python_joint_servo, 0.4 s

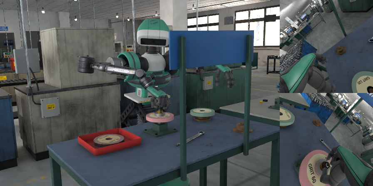R joints -18 98 21 130 78 -46 24, 446 -250 125, 0 0 -100, 90 44 0, 16, tips 17 25 106, 17 68 108, 6 43 74, -10 41 66, -22 40 59. L joints 102 64 -81 123 66 -80 60, 502 192 218, 1 -1 -100, -100 0 -1, 78, tips 15 0 124, 24 -93 126, 6 -94 126, -10 -40 66, -21 -39 59. Torso joints 222. Base. Camera 1604 -1161 475, -82 55 -17, 56 82 -4
right.servo_j([-0.312, 1.718, 0.361, 2.262, 1.361, -0.795, 0.412])
right.gripper.move(0.016)
right.move_thumb(0.017, 0.025, 0.106)
right.move_index(0.017, 0.068, 0.108)
right.move_middle(0.006, 0.043, 0.074)
right.move_ring(-0.010, 0.041, 0.066)
right.move_little(-0.022, 0.040, 0.059)
left.servo_j([1.783, 1.117, -1.406, 2.141, 1.153, -1.396, 1.045])
left.gripper.move(0.078)
left.move_thumb(0.015, 0.000, 0.124)
left.move_index(0.024, -0.093, 0.126)
left.move_middle(0.006, -0.094, 0.126)
left.move_ring(-0.010, -0.040, 0.066)
left.move_little(-0.021, -0.039, 0.059)
torso.move(0.222)
base.move(0.000, 0.000, 0.000)

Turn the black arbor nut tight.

right.servo_j([-0.530, 1.842, 0.524, 1.999, 2.139, -0.812, -0.770])
right.move_thumb(0.017, 0.025, 0.107)
right.move_index(0.017, 0.069, 0.108)
right.move_middle(0.006, 0.044, 0.073)
right.move_little(-0.021, 0.039, 0.060)
left.servo_j([1.778, 1.116, -1.409, 2.139, 1.149, -1.393, 1.045])
left.move_thumb(0.015, 0.000, 0.125)
left.move_ring(-0.010, -0.040, 0.065)
torso.move(0.223)
